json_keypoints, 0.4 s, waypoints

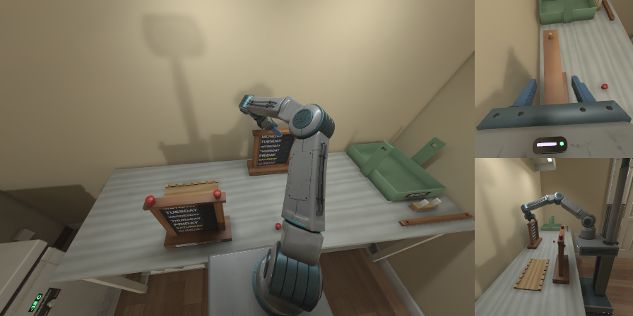R 672 -171 312, -1 -74 -67, -100 3 -1, 66. Base. Camera 4 138 800, 70 -10 -71, -14 -99 0
{"arm": {"points": [673.6, -81.8, 392.1, 714.8, -172.2, 312.3, 628.8, -169.7, 311.3]}, "base": [0.0, 0.0, 0.000]}

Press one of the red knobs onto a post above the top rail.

{"arm": {"points": [646.9, -49.8, 425.5, 688.0, -140.6, 346.1, 602.1, -137.3, 344.4]}}
